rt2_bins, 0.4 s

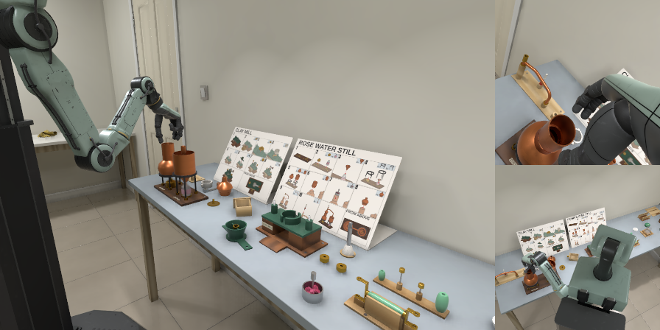R 264 485 251, 0 0 -100, 50 87 0, 67, tips 19 13 149, 31 99 150, 9 99 150, -13 49 80. Base. Camera 740 -779 486, -9 96 -27, 100 9 -1

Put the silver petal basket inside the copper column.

0 182 87 141 129 128 117 176 128 138 128 128 117 128 128 116 128 128 128 128 128 128 128
